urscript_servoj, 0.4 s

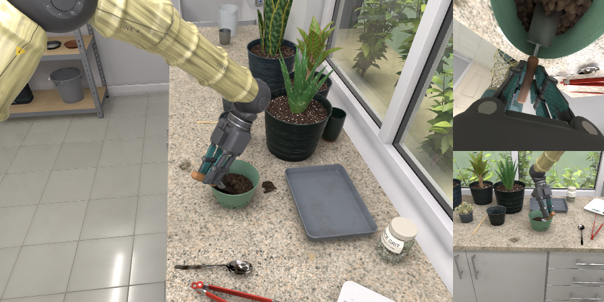R joints 139 22 -20 88 -2 -81 3, 628 -532 989, -49 28 -83, -50 -87 1, 19. Torso joints 595. Camera 74 -835 1603, 69 32 -65, 42 -91 0
servoj([2.4333, 0.3826, -0.3431, 1.5413, -0.0358, -1.4115, 0.0494])
rq_move(212)
set_torso([0.595])

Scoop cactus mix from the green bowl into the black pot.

servoj([2.4702, 0.3736, -0.3538, 1.6011, -0.0420, -1.2500, 0.0515])
rq_move(255)
